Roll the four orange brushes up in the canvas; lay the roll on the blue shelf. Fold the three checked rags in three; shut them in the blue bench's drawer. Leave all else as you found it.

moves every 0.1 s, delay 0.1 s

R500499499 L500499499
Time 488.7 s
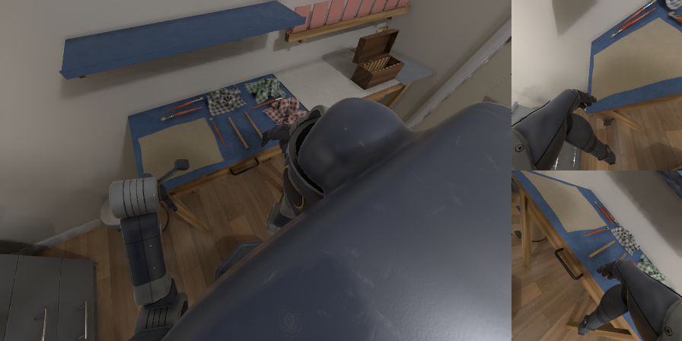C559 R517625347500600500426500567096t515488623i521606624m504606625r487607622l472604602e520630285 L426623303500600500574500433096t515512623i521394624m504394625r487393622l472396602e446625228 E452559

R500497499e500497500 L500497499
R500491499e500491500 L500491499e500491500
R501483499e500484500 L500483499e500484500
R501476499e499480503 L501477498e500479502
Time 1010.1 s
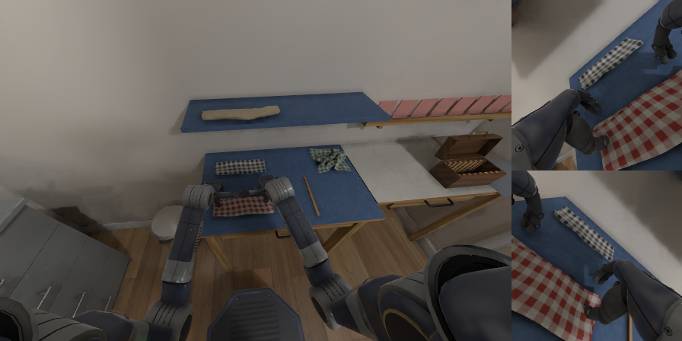C549 R508652354499600507486493599050t515514625i524579626m506580625r490540566l478540559e547632261 L460652350501600508506507400051t515486624i524420626m506420625r490460565l479461559e447632249 E494549

R499494511501501500500 L499494511r500500501
R499490509498501500500l501499501 L499490509499500500500
R499486506496500500500 L499486506496500500500
R500484505494499499500 L499484505494500499500
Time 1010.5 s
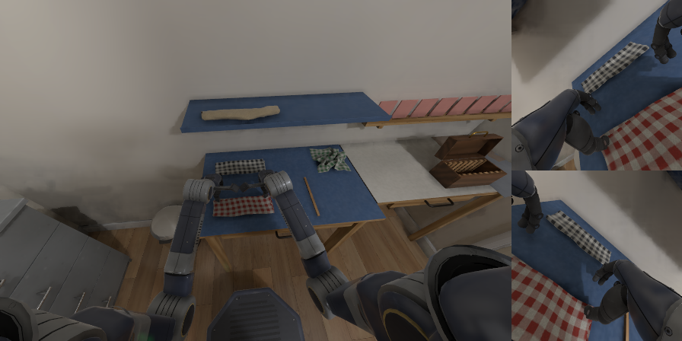C549 R507648358499600505487495599050t515514625i524579626m506580625r490540566l479539560e545630267 L459648354501600505506505400051t515486624i524420626m506420625r490460566l479461559e448631255 E494549

R500485505493500499500 L500484505493500499500
R500487504494500500500 L500487504494500500500
R499492501496500500500 L500492502496500500500
L500497499
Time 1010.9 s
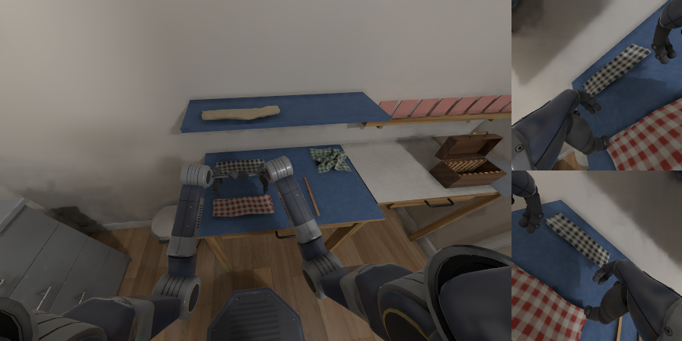C549 R507643360500600496487504599050t515514625i524579626m506580625r490540566l479539560e543628275 L459643355502600497506496400051t515486624i524420626m506420625r490460566l479461559e450628263 E494549

hold
hold
hold
B500495500
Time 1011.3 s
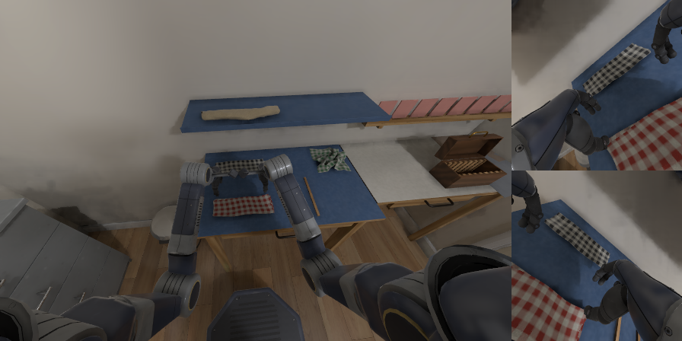C549 R507643360500600496487504599050t515514625i524579626m506580625r490540566l479539560e543628275 L459643355502600496506496400051t515486624i524420626m506420625r490460566l479461559e450628264 E494549

B500487500
B500478500
B500470500
B500462500
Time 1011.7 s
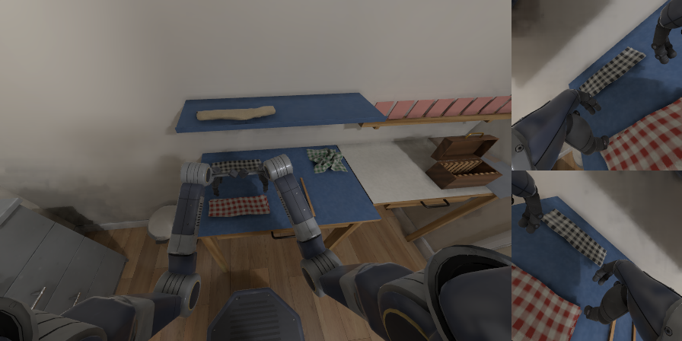C549 R508643360501600496487504599050t515514625i524579626m506580625r490540566l479539560e544628275 L460643355502600496506496400051t515486624i524420626m506420625r490460566l479461559e451628264 E494549

B500454500
B500448500
B499443500
B499439500
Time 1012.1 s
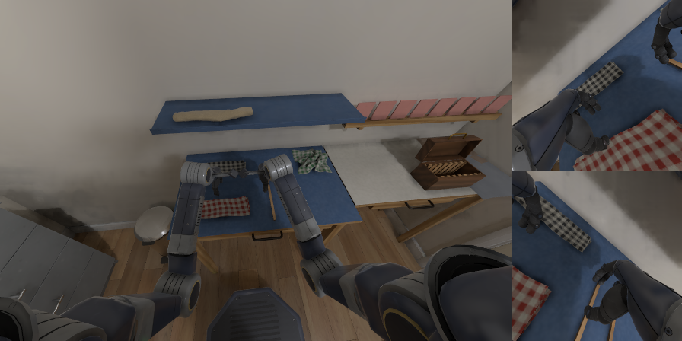C549 R507643360500600496487504599050t515514625i524579626m506580625r490540566l479539560e543628275 L460643355502600496506496400051t515486624i524420626m506420625r490460566l479461559e450628264 E494549

R501499499 B500436500
B500434500
B500433500
B500433500
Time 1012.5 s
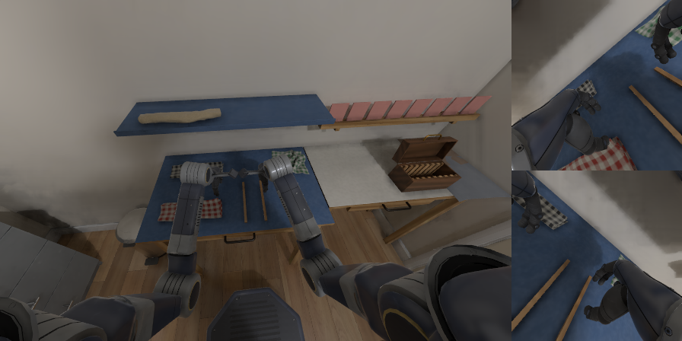C549 R507643360500600496487504599050t515514625i524579626m506580625r490540566l479539560e539628275 L459643355502600496506496400051t515486624i524420626m506420625r490460566l479461559e446628263 E494549

B500435500
B499438499
B499442499
B500446500
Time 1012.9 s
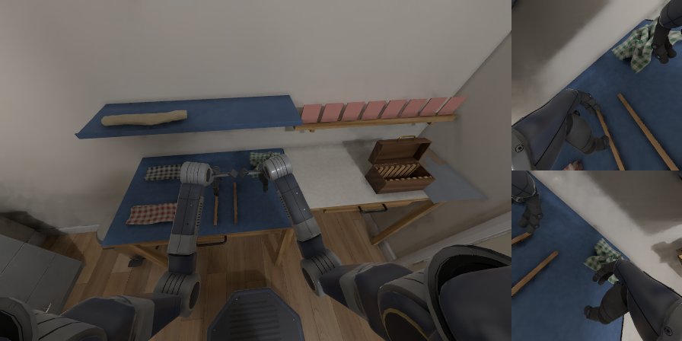C549 R507643360500600496487504599050t515514625i524579626m506580625r490540566l479539560e542628275 L459643355502600496506496400051t515486624i524420626m506420625r490460566l479461559e449628264 E494549

B500452500
B500460500
B500468500
B500475500
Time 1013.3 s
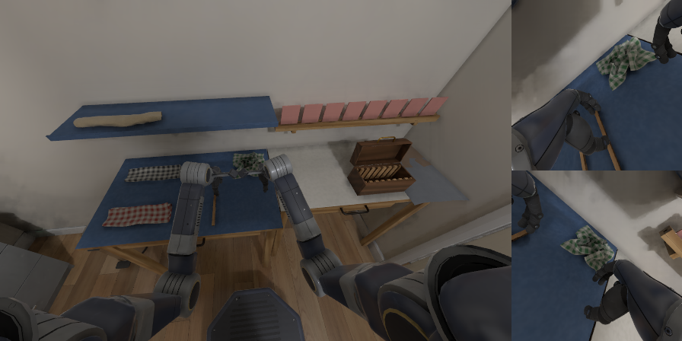C549 R506643360500600496487504599050t515514625i524579626m506580625r490540566l479539560e541628275 L459643355501600496506496400051t515486624i524420626m506420625r490460566l479461559e448628264 E494549

B500484500
B500493500
hold
hold
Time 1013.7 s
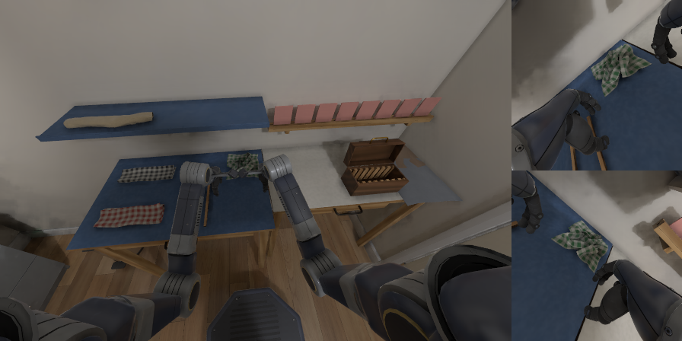C549 R507643360500600496487504599050t515514625i524579626m506580625r490540566l479539560e542628275 L459643355502600496507496400051t515486624i524420626m506420625r490460566l479461559e449628264 E494549

hold
hold
hold
R500499501500499500500t500493500i500507500m500506500 L501499501500501500500t500506500i500493499m500493500
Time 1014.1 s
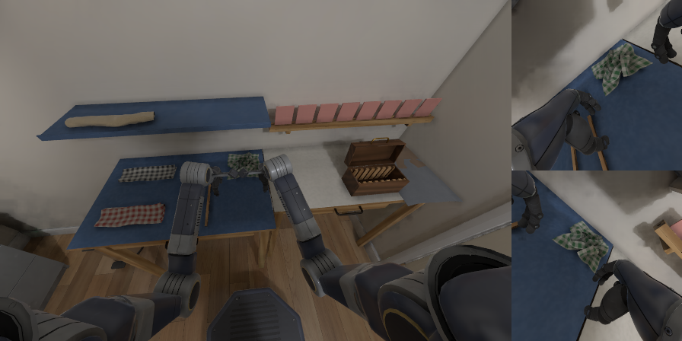C549 R507643360500600496487504599050t515514625i524579626m506580625r490540566l479539560e543628275 L459643355502600496506496400051t515486624i524420626m506420625r490460566l479461559e449628264 E494549

R499499503500497500500t500485500i500515500m500515500 L501499503500503500500t500514500i500485499m500485500
R498499507499495500500 L503499507499505499500i500487500
R498499510498494501500 L505499510499506499500
R498499511499493501500 L505499511499507499500
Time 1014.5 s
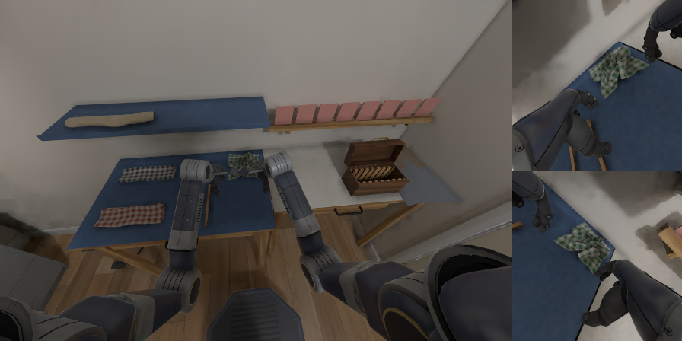C549 R506643363500600495481505598077t515501625i524593626m506593625r490540566l479539560e543627277 L461643358502600495501495400077t515499624i524406625m506407625r490460566l479461559e450627266 E494549

R498499512499492501500 L506499512499508499500
R498499512498491501500 L506499512499508499500
R498499512499491501500 L506499512499509499500
R497500511499492501500 L505500512499508499500
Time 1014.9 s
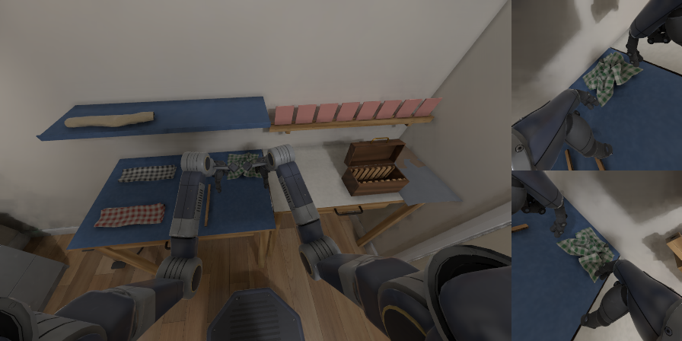C549 R505643368500600492469507595080t515499625i524594626m506594625r490540566l479539560e542624283 L463643363503600493488493401080t515500624i524406625m506406625r490460566l479461559e450625272 E494549

R497502511499493500500 L505502511499507499500
R498507510499494500500 L505507510499507499500
R498512507499495501500 L505513508499506499500
R497515506499495501500 L504516506499504500500
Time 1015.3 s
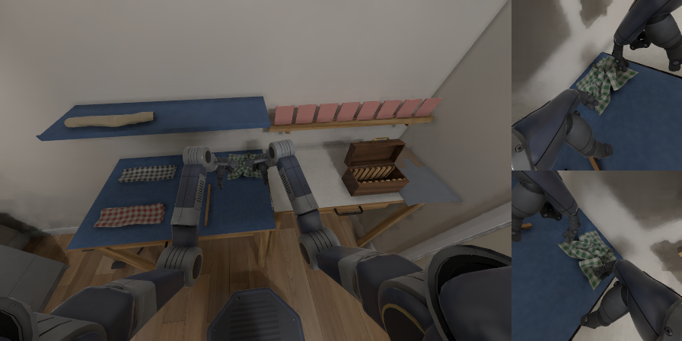C549 R504646373500599490458509590080t515499625i524594626m506594625r490540566l479539560e542621288 L466646369503599490476491403080t515500624i524406625m506406625r490460566l479461559e450621278 E494549

R497516505500496500500 L503516505499503500500
R498512503500498500500 L502512504500502499500
R499508501500499500500 L502507502501502499500
R499506500 L501506500500501500500
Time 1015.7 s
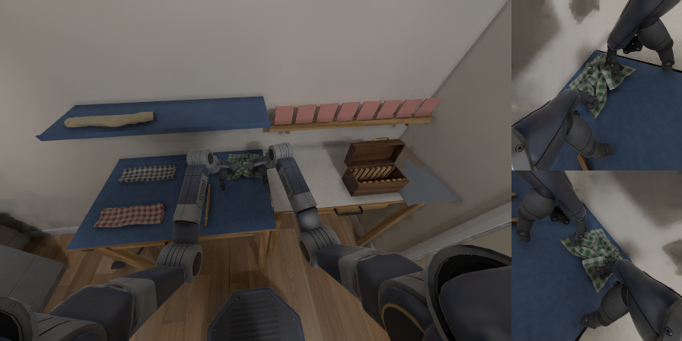C549 R503652375500599489454510588080t515499625i524594626m506594625r490540566l479539560e542620289 L467652371504599489472490405080t515500624i524406625m506406625r490460566l479461559e450621278 E494549

R500506499 L500507499
R500505499 L500505499
R500504499 L500504499
L500504498
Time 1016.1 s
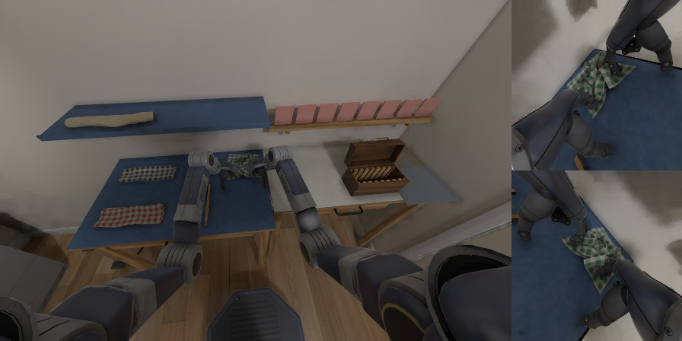C549 R503654376500599490454509588080t515499625i524594626m506594625r490540566l479539560e542621288 L467654372503599489472490404079t515500624i524406625m506406625r490460566l479461559e449621279 E494549

R500503499
Lm500499501
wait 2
Rm500502501
R501503497
R501503496 L499503496499499500500m500498501
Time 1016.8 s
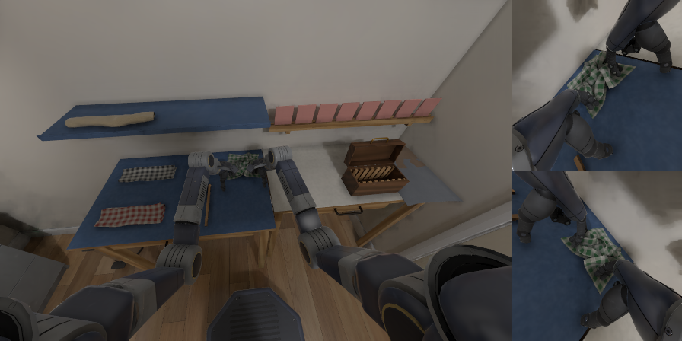C549 R503654376500600490454509589079t515499625i524594626m506593625r490540566l479539560e542621288 L467654372503599490472491404079t515500624i524406625m506406625r490460566l479461559e449621279 E494549

R501503495498501500500m500502501 L498503495
R501503494498503500500 L498503494498498501500
R502503493499503499500 L497503493498497501500
R502503491499503499500 L496504492498497501500
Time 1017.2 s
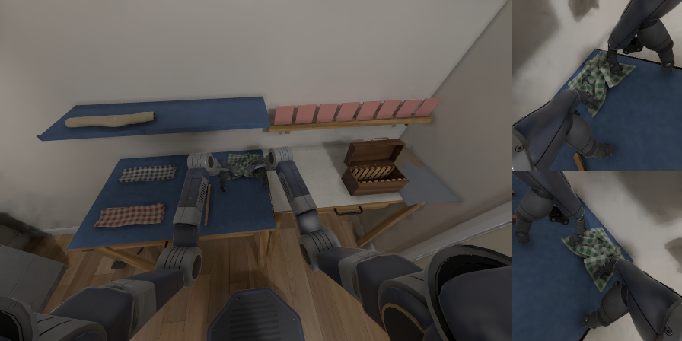C549 R503654375499600490457508590081t515499625i524594626m506597625r490540566l479539560e542622287 L466654370503599490474491404081t515500624i524406625m507403625r490460566l479461559e449622277 E494549

R502503490498504499500m500497501 L496504491498497501500m499503501
R503503490498505499500 L496504489498496501500
R503503489498505499500m500496501 L495504488498495500500m499504501
R503503488498505499500m499496500 L495504488498495500500m499505501
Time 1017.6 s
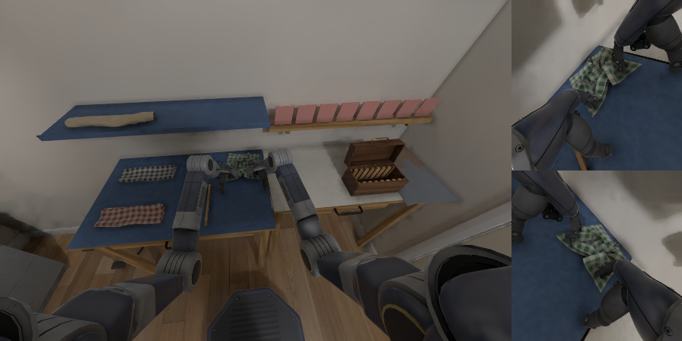C549 R504654371499600491462508592081t515499625i524594626m507597626r490540566l479539560e542624283 L465654367503600491479491403081t515500624i524406625m507403625r490460566l479461559e449624273 E494549

R503503488498505499500m499495500 L495504488498495501500
R502503488498505499500 L495504488498495501500m499505500
R502503488499505498500 L495504488498496501500
R502503488499505498500 L495503487498496501500m499504500
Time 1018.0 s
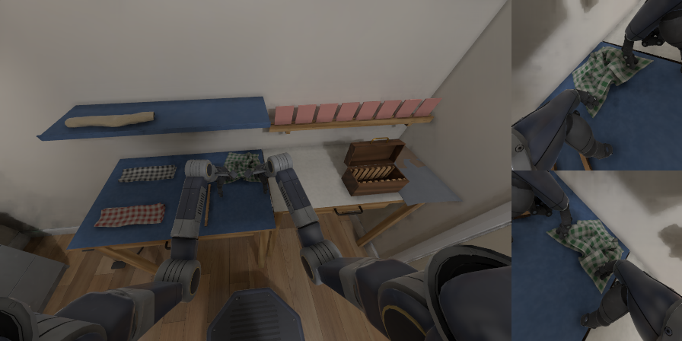C549 R505654367499600491469509595080t515499625i524594626m506594625r490540566l479539560e543626279 L463654363504600491486492401080t515500624i524406625m506406625r490460566l479461559e449626269 E494549

R502503487498505499500 L496503487497495501500
R502503487498504499500 L497503488498495500500
R502503488498504499500 L496503488498495500500m500501501
R502503488498505499500 L496503487498496501500
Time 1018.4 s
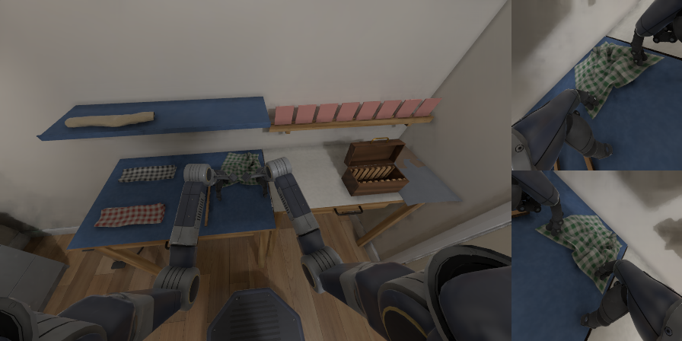C549 R506654363500600491476509597080t515499625i524594626m506594625r490540566l479539560e543628275 L461654359504600491493491401079t515500624i524406625m506407625r490460566l479461559e449628265 E494549

R502503487498504500500 L497503487498496501500
R502503486499503500500m501498501 L497503487498496501500
R502503486499503499500 L498503486498496500500
R501503486498503499500 L499503486498497500500m500501501
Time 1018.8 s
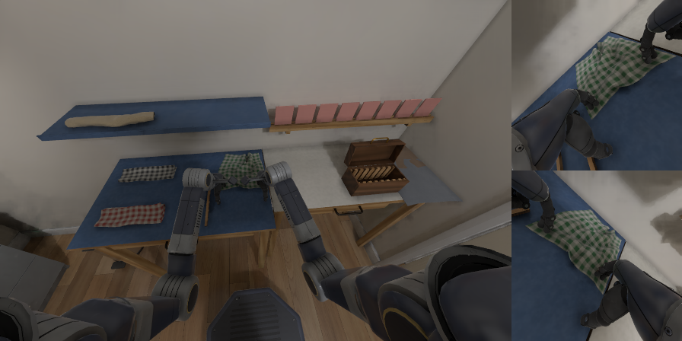C549 R506654359500600491481509598080t515499625i524594626m506594625r490540566l479539560e544629272 L460654355503600491498491400079t515500624i524406625m506406625r490460566l479461559e449629262 E494549

R501503487m500498500 L499503486498497500500m500501500
R501503486498502500500 L499503486498497501500
R502503486498503500500 L500503485498497501500
R502503486 L500503485498498500500
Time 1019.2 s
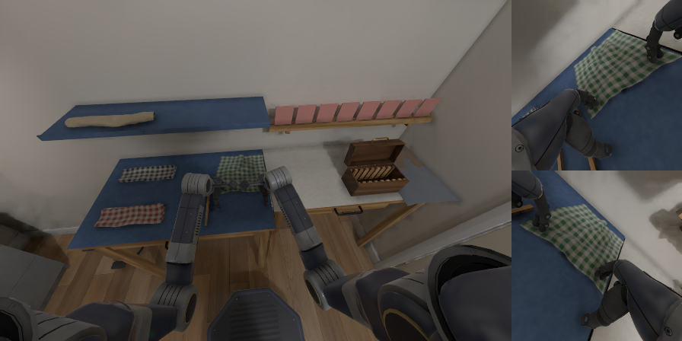C549 R507654353499600491485509598080t515499625i524594626m507594625r490540566l479539560e545630267 L460654349503600491503491400080t515500624i524406625m506406625r490460566l479461559e448631256 E494549

R501503486498501499500m499499501 L500503485498498500500
R501503486499501499500 L500503485499498500500
R502503485 L501503485
R502503485 L501503485
